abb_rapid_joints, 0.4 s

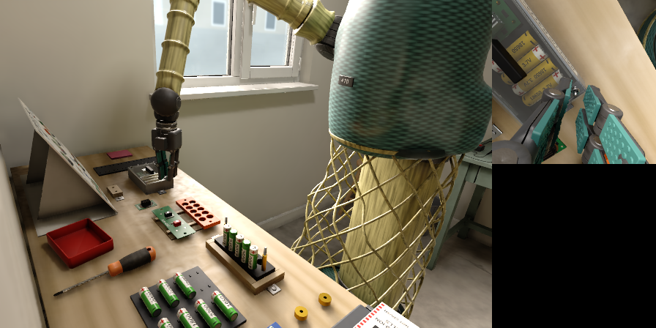R joints 119 18 17 107 -64 -27 3, 692 -208 61, 1 0 -100, -77 63 -1, 18. Torso joints 750. Base. Camera 872 729 484, -41 -83 -38, -91 42 6
MoveAbsJ [119.4,18.5,17.5,107.3,-63.7,-27.0,2.6], vmax, fine, tool0;
g_MoveTo 17.7;
Set_torso [750.0];
Set_base [0.0,0.0,0.0];

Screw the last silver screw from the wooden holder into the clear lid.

MoveAbsJ [117.1,25.1,24.0,108.9,-75.0,-33.6,-43.1], vmax, fine, tool0;
